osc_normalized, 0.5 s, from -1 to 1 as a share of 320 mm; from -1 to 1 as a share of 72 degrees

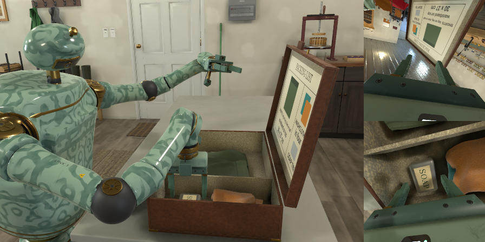R 518 -57 70, 1 0 -100, 100 1 1, 80. L 637 418 347, 57 -82 -4, 80 57 -18, 60. Base. Camera 636 -835 546, -15 94 -31, 99 15 -4

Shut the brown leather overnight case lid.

[0.000, 0.031, 0.201, -0.003, -0.001, -0.063, -0.45, 0.000, 0.000, 0.000, 0.000, 0.000, 0.000, -0.09, 0.000, 0.000, 0.000]
